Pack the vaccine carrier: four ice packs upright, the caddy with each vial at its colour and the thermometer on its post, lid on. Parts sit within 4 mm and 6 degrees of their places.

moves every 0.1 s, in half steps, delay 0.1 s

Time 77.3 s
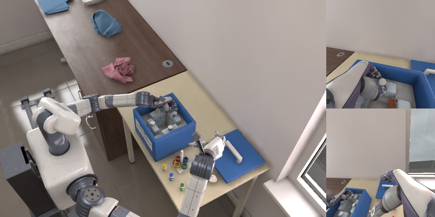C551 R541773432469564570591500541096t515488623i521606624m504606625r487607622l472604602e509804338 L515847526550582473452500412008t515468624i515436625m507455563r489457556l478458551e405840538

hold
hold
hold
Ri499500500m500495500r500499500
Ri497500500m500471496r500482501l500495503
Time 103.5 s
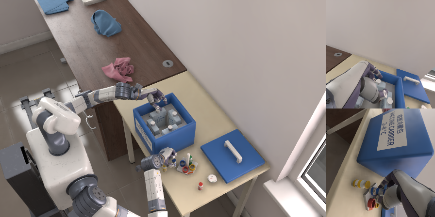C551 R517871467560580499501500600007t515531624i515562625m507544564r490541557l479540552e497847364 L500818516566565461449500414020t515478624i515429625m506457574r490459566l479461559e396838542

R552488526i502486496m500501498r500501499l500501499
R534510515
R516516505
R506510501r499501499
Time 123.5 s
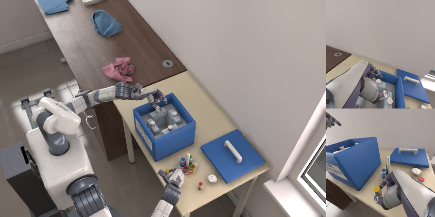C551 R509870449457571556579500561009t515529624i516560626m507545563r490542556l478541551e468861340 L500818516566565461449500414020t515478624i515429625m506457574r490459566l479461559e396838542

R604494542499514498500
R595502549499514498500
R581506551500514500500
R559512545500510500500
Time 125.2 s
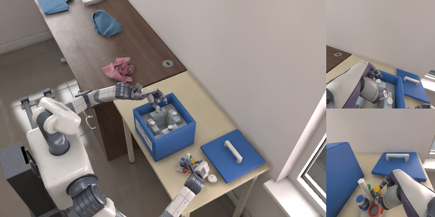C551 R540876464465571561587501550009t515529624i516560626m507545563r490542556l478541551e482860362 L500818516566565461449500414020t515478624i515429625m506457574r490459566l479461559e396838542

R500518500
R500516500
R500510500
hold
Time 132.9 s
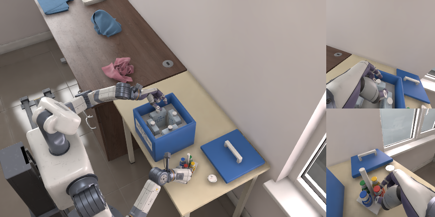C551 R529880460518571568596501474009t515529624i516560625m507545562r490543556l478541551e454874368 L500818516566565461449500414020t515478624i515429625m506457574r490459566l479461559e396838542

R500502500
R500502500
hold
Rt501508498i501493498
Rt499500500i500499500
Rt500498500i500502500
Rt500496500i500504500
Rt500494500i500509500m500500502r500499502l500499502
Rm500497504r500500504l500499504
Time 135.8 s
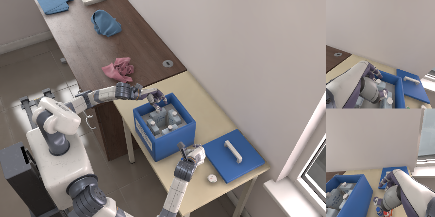C551 R532827458470565570592500539018t515524624i516570626m507543574r490540566l478539559e492851360 L500818516566565461449500414020t515478624i515429625m506457574r490459566l479461559e396838542

R500498500
hold
hold
B500497504
B500489516
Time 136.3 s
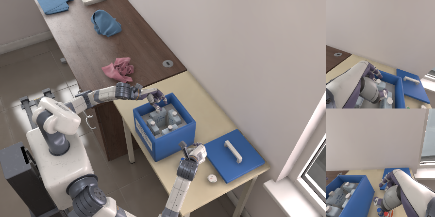C551 R532826458468564570591500541018t515524624i516570626m507543574r490540566l478539559e494850360 L500818516566565461449500414020t515478624i515429625m506457574r490459566l479461559e395838542

B499477534
B499465551
R502500496 B498457562
B495453568
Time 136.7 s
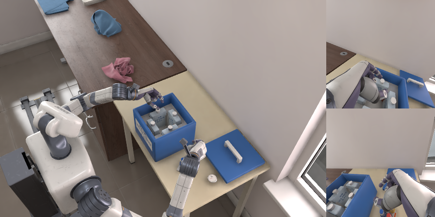C551 R532826463463564567587500549018t515524624i516570626m507543574r490540566l478539559e501850362 L495818518569564467457499410020t515478624i515429625m506457574r490459566l479461559e389838535

B493454569
B492458564
B491466552
B492476537
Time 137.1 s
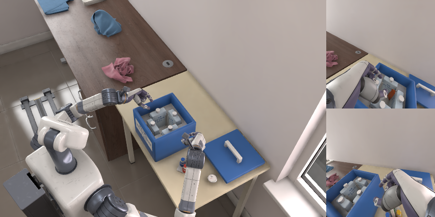C551 R528826472450564558576500565018t515524624i516570626m507543574r490540566l478539559e518850367 L481818518574565480475500403020t515478624i515429625m506457574r490459566l479461559e374838515

B496488519
hold
hold
hold
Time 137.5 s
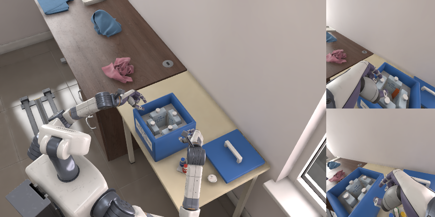C551 R526826474446564555571500570018t515524624i516570626m507543574r490540566l478539559e522850369 L476818517575565486482500402020t515478624i515429625m506457574r490459566l479461559e368838507

hold
hold
hold
hold
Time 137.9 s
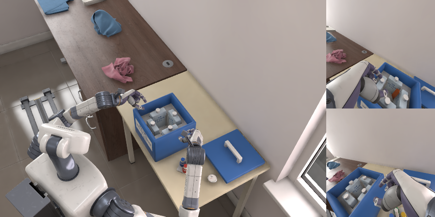C551 R526826474447564555572500570018t515524624i516570626m507543574r490540566l478539559e522850369 L476818517575565486481500402020t515478624i515429625m506457574r490459566l479461559e369838507

hold
hold
R504504492494506495500i500499500 L500478500
R510512484491512490500 L500456500
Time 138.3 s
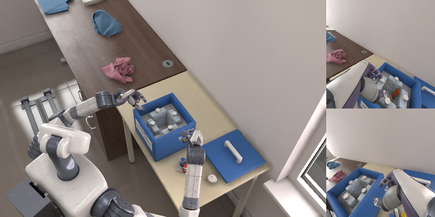C551 R526826474447564555572500570018t515524624i516570626m507543574r490540566l478539559e522850369 L476818517575565486481499402020t515478624i515429625m506457574r490459566l479461559e369838507

R512524479485518486500 L500436500
R512536479481522485500 L499428498
R511540482476524484500 L499434498
R512542484476526484500 L499452498502500499500
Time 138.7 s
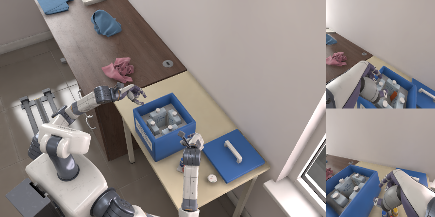C551 R528831471459573554579500561018t515524624i516570626m507543574r490540566l478539559e523850366 L475807517575565486481500402020t515478624i515429625m506457574r490459566l479461559e374833510

R510542484474526485500 L500474500
R508544485474526485500
R509546487475526487500
R508546491476524489500
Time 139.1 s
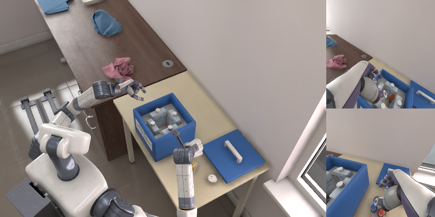C551 R531840467477586546589500545018t515524624i516569626m507543574r490540566l478539559e523849367 L475800517575565486481501402020t515478624i515429625m506457574r490459566l479461559e377829512

R505542494481518493500
R502536499488510495500
R500522500493504498500
hold
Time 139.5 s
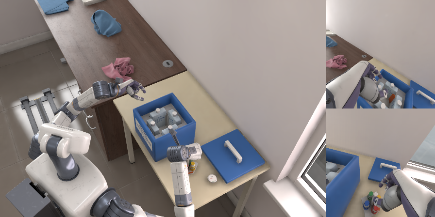C551 R533849466487593536594500533018t515524624i516569626m507543574r490540566l478539559e522850370 L475800517575564486481500402020t515478624i515429625m506457574r490459566l479461559e377829512

hold
hold
hold
R501518502
R499534504502502499500t500505500i500494500
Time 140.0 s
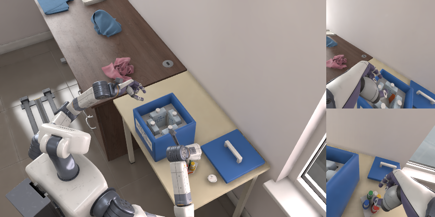C551 R533850466488593535594500533018t515524624i516569626m507543574r490540566l478539559e522850370 L475800517575564486481500402020t515478624i515429625m506457574r490459566l479461559e377829512

R497540505
R497534505500500500500i500494500
R497522505t500504500i500494500
R499508503t499504500i500494500
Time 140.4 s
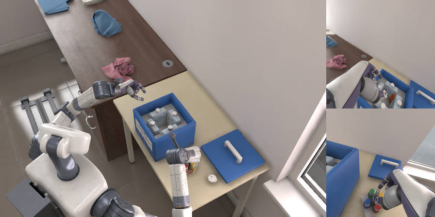C551 R532857466488593535595500532010t515528624i516563626m507543574r490540566l478539559e520853368 L475800517575564486481500402020t515478624i515429625m506457574r490459566l479461559e377829512

Ri500493500
Rt500504500i500498499
Rt500504500
Rt500503499i501494498
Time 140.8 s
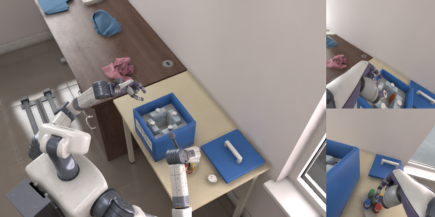C551 R532858467488593535595500533004t515532625i516559626m507544574r490540566l478539559e520853368 L475800517575564486481500402020t515478624i515429625m506457574r490459566l479461559e377829512

Rt501506498i502489497m500500498r500500498l500500498
Rt501510497i502485496m500500497r500500497l501500497
Rt501511496m500500497r500500497
Rt501512496i502488496m500500497r500500497l501501497
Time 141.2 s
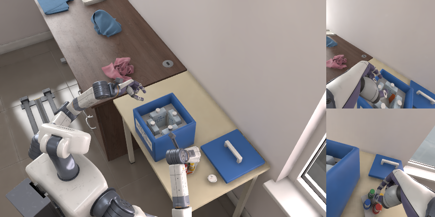C551 R532858467488593535595500533003t515532624i516556626m507544572r490540564l479539557e520853368 L475800517575564486481500402020t515478624i515429625m506457574r490459566l479461559e377829512

Ri502489496m500500497r500500497
Rm500500497r500500497l500500498
Rm500500497r500500497l500500498
R500486500
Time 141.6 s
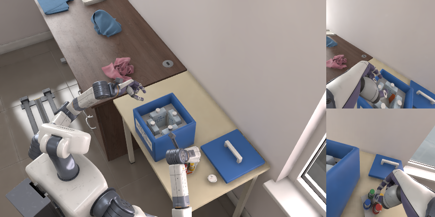C551 R532858467488593535595500533003t515532624i516556626m507544568r490540560l479540554e520853368 L475800517575564486481500402020t515478624i515429625m506457574r490459566l479461559e377829512

R500464500m500500497r500501497l500501498
R500432500500498500500
R498406501500494500500m500500497l500501498e530462537
R499388503500490500500t502512497m500501498r499501499e536450543
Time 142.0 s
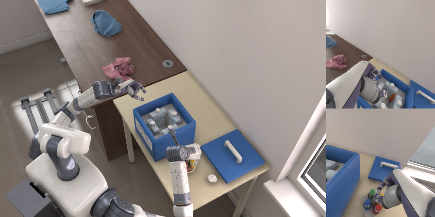C551 R532849467488593535594500533003t515532624i516556626m507544565r490541557l479541552e521851371 L476800517575565486481500402020t515478624i515429625m506457574r490459566l479461559e377829512

R499382503500486500500e536444550
R497380505500482500500e533442553
R497382509500478500500m500500499r500501499e539426545
R494384514500476500500e549402529
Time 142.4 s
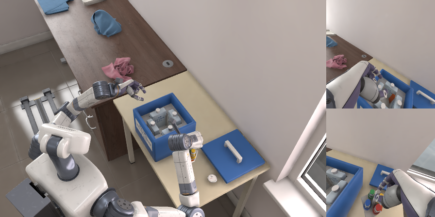C551 R531822468483593534589500545003t515532624i516556626m507545563r490542557l478541551e531836383 L475800517575564486481500402020t515478624i515429625m506457574r490459566l479461559e377829512

R491386518500474500500e553386515
R486388523500472500500e546380513
R484392530500472500500e531390520
R479402540500472500500e517400528
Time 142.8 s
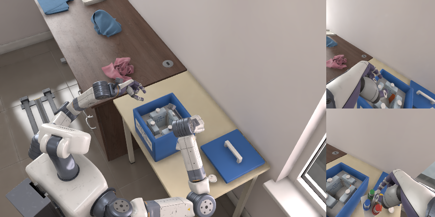C551 R529802472478593530580500560003t515532624i516556626m507545563r490542556l478541551e538818385 L476800517575565486481501402020t515478624i515429625m506457574r490459566l479461559e377829512

R474416550500470500500e502420541
R466434561501470502500e489442554
R459458571503470501500e477462568
R454478581502472499500
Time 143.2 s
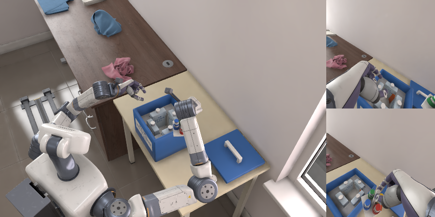C551 R523786482472593524566500575003t515532624i516556626m507545563r490542556l478541551e539801394 L475800517575565486481501402020t515478624i515429625m506457574r490459566l479461559e377829512

R450492589502472499500
R447506594500472500500
R447526592500472500500
R449548585502474499500
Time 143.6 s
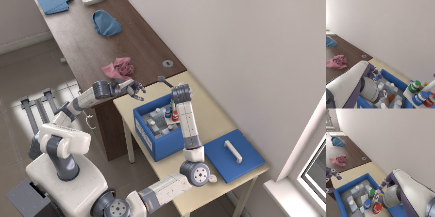C551 R511786503467593517547501588003t515532624i516556626m507545563r490542556l478541551e530797412 L475800517575565486481500402020t515478624i515429625m506457574r490459566l479461559e377829512

R458570574502476499500
R468588560502478499500
R476596543500480500500
R484588528501484502500
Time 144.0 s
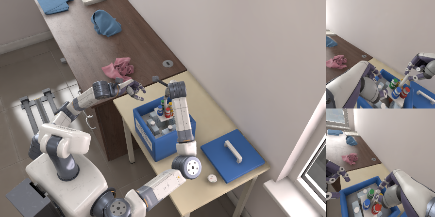C551 R504803515465593512532500595003t515532624i516556626m507545563r490542556l478541551e524804418 L475800517575565486481500402020t515478624i515429625m506457574r490459566l479461559e377829512

R490566516503490501500
R496538508502494499500
hold
R500502500
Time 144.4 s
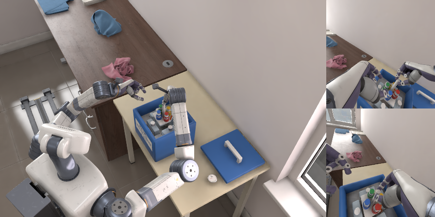C551 R502813518464593510527500596003t515532624i516556626m507545563r490542556l478541551e523810418 L476800517575565486481500402020t515478624i515429625m506457574r490459566l479461559e377829512

hold
hold
hold
hold
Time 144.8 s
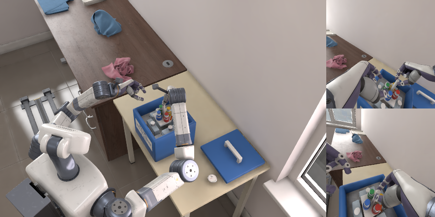C551 R502813518464593510527500596003t515532624i516556626m507545563r490542556l478541551e522810418 L475800517575564486481500402020t515478624i515429625m506457574r490459566l479461559e377829512

hold
R500502500
R500508500500498500500
R499518498
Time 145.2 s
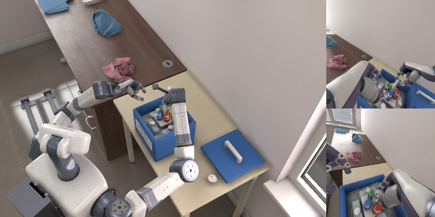C551 R502813518464593510526500596003t515532624i516556626m507545563r490542556l478541551e522811418 L475800517575564486481500402020t515478624i515429625m506457574r490459566l479461559e377829512

R499526498500496500500t502513496i501490497r500501500
R500534500
R500540500
R500538500e503518489
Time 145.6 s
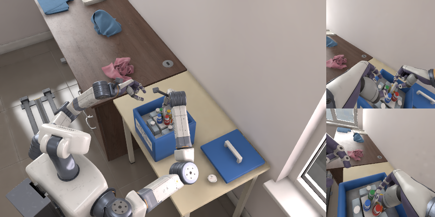C551 R502820517464593509525500597003t515533624i516557626m507545563r490543556l478541551e522815417 L475800517575564486481500402020t515478624i515429625m506457574r490459566l479461559e377829512

R500532500
R500518500
hold
hold
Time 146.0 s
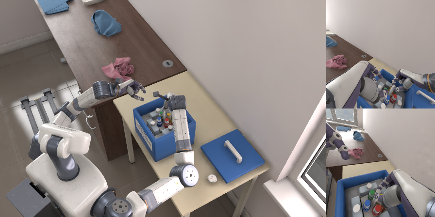C551 R502825517464593509525500597003t515533624i516557626m507545563r490543556l478541551e523817415 L475800517575564486481500402020t515478624i515429625m506457574r490459566l479461559e377829512

Rt502511497i502488496
hold
hold
hold
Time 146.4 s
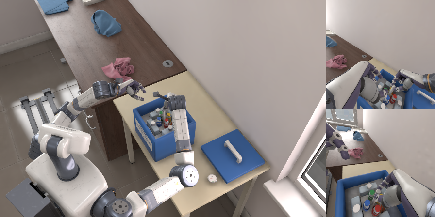C551 R502825517464593509525500597003t515532624i516556626m507545563r490543556l478541551e523817415 L475800517575564486481500402020t515478624i515429625m506457574r490459566l479461559e377829512

R501498502
R501500504
R502500506
R501502504
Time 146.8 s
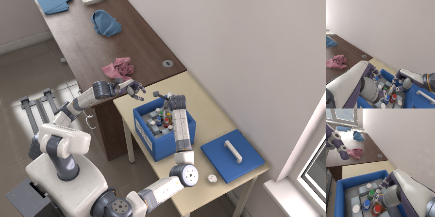C551 R502825518464593509525500597003t516532624i516556626m507545563r490543556l478541551e522817415 L475800517575564486481500402020t515478624i515429625m506457574r490459566l479461559e377829512

R501504504
R499510503
R498510501
R499508498
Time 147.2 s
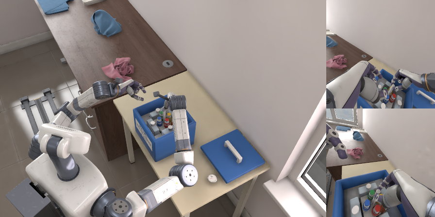C551 R503826519464593509525500597003t515532624i516556626m507545563r490543556l478541551e522817416 L475800517575564486481500402020t515478624i515429625m506457574r490459566l479461559e377829512

hold
hold
R500498500
hold
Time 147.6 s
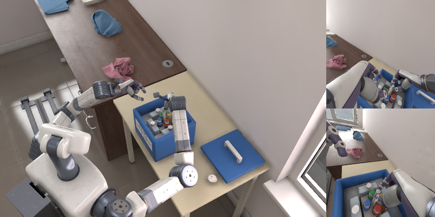C551 R503827519464593509525500597003t515532624i516556626m507545563r490543556l478541551e522818415 L475800517575564486481500402020t515478624i515429625m506457574r490459566l479461559e377829512

hold
R500516500500498500500
R500538500
R500564500
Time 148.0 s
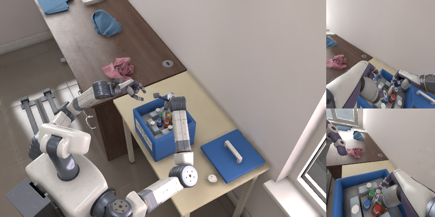C551 R503829519464593509524500597003t516532624i516556626m507545563r490543556l478541551e522818415 L475800517575564486481500402020t515478624i515429625m506457574r490459566l479461559e377829512

R500574500
R500574500500498500500
R500566500
R500552500
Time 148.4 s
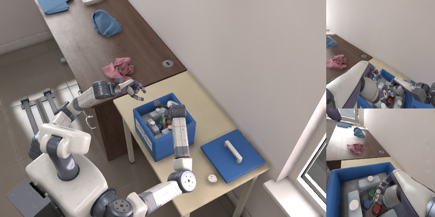C551 R503844519464593509523500597003t516532624i516556626m507545563r490543556l478541551e520826413 L475800517575565486481500402020t515478624i515429625m506457574r490459566l479461559e377829512

R500536500
R502518499
hold
hold
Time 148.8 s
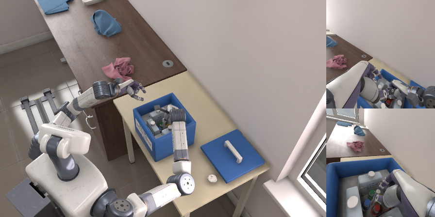C551 R503850519464593509523499597003t516532624i516556626m507545563r490543556l478541551e519830411 L475800517575564486481501402020t515478624i515429625m506457574r490459566l479461559e377829512

hold
Rt500509497i501492497
Rt500503499i501498499
Rt500499500i500501500
Rt500498500i499504500
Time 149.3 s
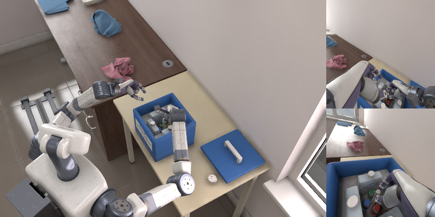C551 R503850519464593509523500597005t516531624i516556626m507545563r490543556l478541551e519830411 L475800517575564486481500402020t515478624i515429625m506457574r490459566l479461559e377829512

Rt500496500i499506500
Rt500492500i499512500m500499505r500498503l500500503
Rt499492500m500499504r500497504l500499503
Rt499494499i500506500m499499508r500498506l501498506
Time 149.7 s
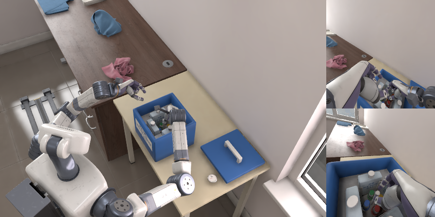C551 R503851519464593509523500597016t516524625i515565626m507544565r490542558l478541552e519830411 L475800517575564486481500402020t515478624i515429625m506457574r490459566l479461559e377829512

Rt499501500r500500504
Rt500505500m500501504r500500503l500500503
Rm500500502r500500503l500500502
Rm500500502r500500503l500500502
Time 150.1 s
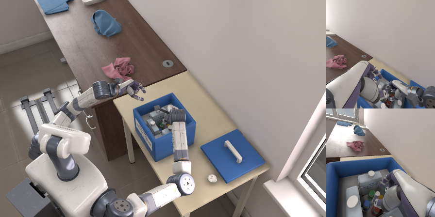C551 R503850519464593509523500597018t515523625i515569626m506544571r490540563l478540557e519830411 L475800517575564486481500402020t515478624i515429625m506457574r490459566l479461559e377829512

R500496500t500495500i500506500m500500502r500500504
R500474500500502500500t500481500i500518500m500500502r500500504
R502448499501504502500t500481500
R508422491501516502500t500487499i500512499m500500501r499500500e519466500
